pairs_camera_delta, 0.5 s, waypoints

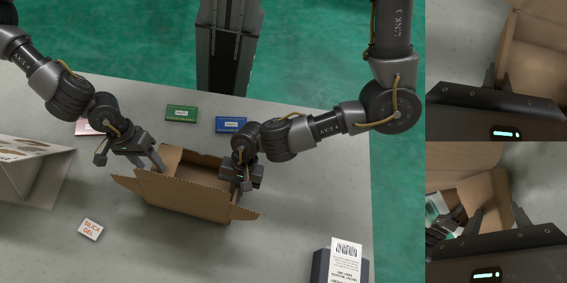R -166 65 900, 39 64 67, -86 -1 51, 62. L 62 155 946, -13 76 63, -97 -24 9, 9. Base. Camera 943, 3 -43 -90

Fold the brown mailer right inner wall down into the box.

R: position x=+22 y=+18 z=+18 rotation rx=+3.2 ry=-9.9 rz=+4.8 grip=+1 | L: position x=-1 y=+6 z=+9 rotation rx=-0.4 ry=-0.2 rz=+0.0 grip=-4 | base forward=+0 left=+0 turn_left=+0.0
